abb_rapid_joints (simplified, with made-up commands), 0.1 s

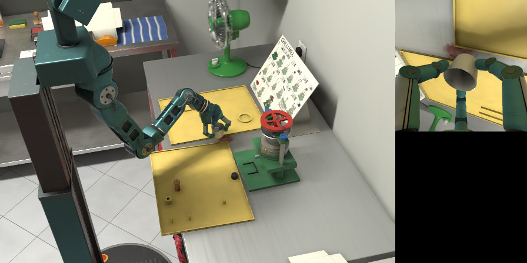R joints -35 16 99 -37 -75 -113, 521 234 75, 31 21 -93, -86 48 -18, 51, tips 0 -32 152, 30 17 152, -29 17 152. Torso joints 733. Base. Camera 179 -1266 1356, 13 75 -64, 98 -20 -4
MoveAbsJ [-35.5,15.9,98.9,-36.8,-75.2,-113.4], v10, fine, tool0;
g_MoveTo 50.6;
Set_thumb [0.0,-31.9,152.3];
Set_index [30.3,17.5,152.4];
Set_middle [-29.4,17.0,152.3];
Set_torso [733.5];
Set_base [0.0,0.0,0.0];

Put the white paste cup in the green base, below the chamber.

MoveAbsJ [-29.9,15.4,99.5,-38.7,-76.6,-112.0], v400, fine, tool0;
g_MoveTo 35.7;
Set_thumb [0.0,-26.8,150.9];
Set_index [23.8,13.8,150.6];
Set_middle [-23.2,13.4,150.6];
